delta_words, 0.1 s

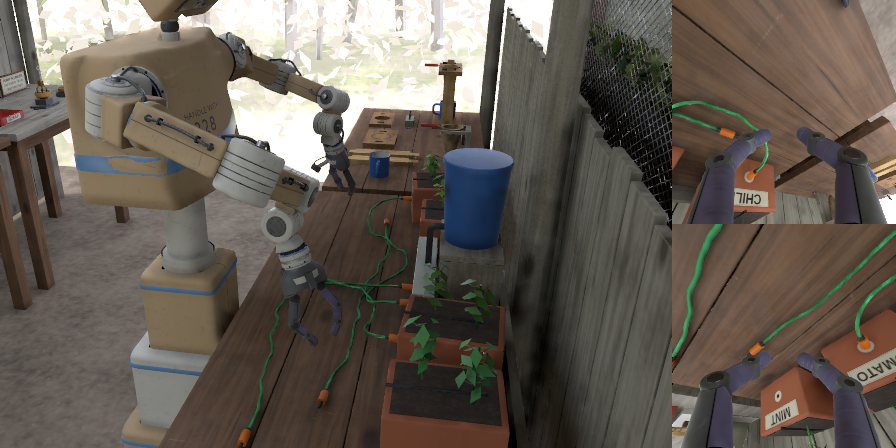R -26 710 1040, 32 92 -23, 84 -16 52, 30, tips 0 -23 146, 0 23 147. L 28 705 1817, 21 93 29, -58 -12 81, 29, tips 0 23 146, 0 -23 147. Base. Camera 809, 0 41 91, 100 0 0

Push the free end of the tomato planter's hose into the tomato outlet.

R left 30 down 5 near 39 tipnear 1 cw 9 tipleft 3 close 1i500500500 L left 34 down 7 near 6 tipnear 2 ccw 9 open 1i500501499 B500500500
